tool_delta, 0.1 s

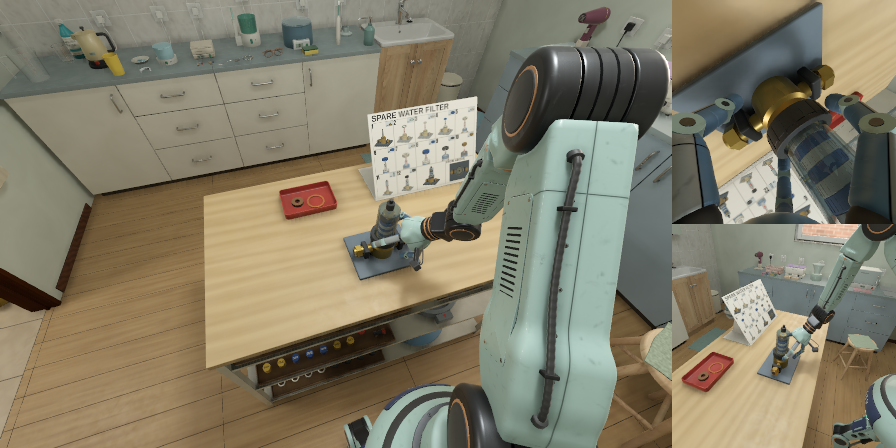R 162 672 486, -47 81 36, -65 -59 48, 102, tips 0 -59 147, 51 30 147, -51 29 147. Base. Camera 1553, 0 77 63, 100 0 0

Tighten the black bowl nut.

R496499500500515480501t500500500i500500500m500500500 B500500500
